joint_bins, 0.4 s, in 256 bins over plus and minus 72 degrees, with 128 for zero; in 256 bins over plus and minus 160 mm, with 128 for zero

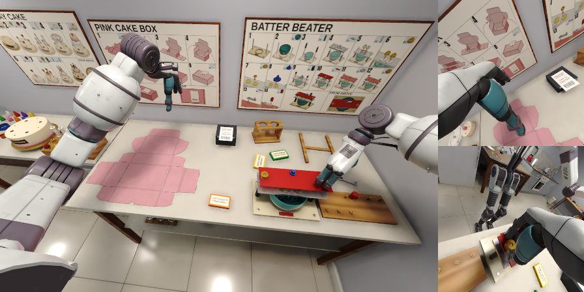R joints 73 67 -80 99 116 -86 -103, 502 -360 190, 1 1 -100, -65 76 0, 28, tips 18 33 153, 34 82 154, 9 81 154. L joints 53 39 -26 103 39 -92 28, 742 286 347, 0 0 -100, -100 0 0, 119, tips 21 13 152, 30 -130 154, 6 -130 154. Torso joints 568. Base. Camera 107 9 748, 68 8 -73, 12 -99 0

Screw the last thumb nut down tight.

131 119 125 126 118 105 95 49 129 131 128 128 125 128 128 127 128 128 128 128 128 128 128 128 255 128 128 128 128 128 128 128 128 128 129 128 128 128
